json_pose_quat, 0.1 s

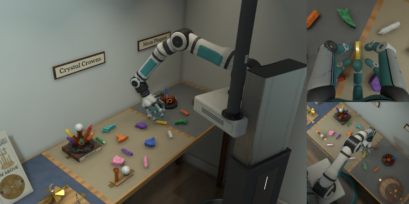R 527 188 856, -37 -34 -87, 11 91 -41, 44, tips 0 -41 147, 38 -12 147, 17 23 146, 12 -17 103, -27 -9 146. Camera -797 1010 1776, 76 -45 -47, -51 -86 1
{"arm": {"position": [0.527, 0.188, 0.856], "rotation": [0.172, -0.091, -0.961, 0.195], "gripper": 0.044, "thumb": [0.000, -0.041, 0.147], "index": [0.038, -0.012, 0.147], "middle": [0.017, 0.023, 0.146], "ring": [0.012, -0.017, 0.103], "little": [-0.027, -0.009, 0.146]}}

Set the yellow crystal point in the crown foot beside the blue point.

{"arm": {"position": [0.526, 0.187, 0.842], "rotation": [0.173, -0.095, -0.961, 0.195], "gripper": 0.043, "index": [0.039, -0.013, 0.147], "middle": [0.017, 0.023, 0.147], "ring": [0.012, -0.017, 0.104], "little": [-0.027, -0.010, 0.146]}}
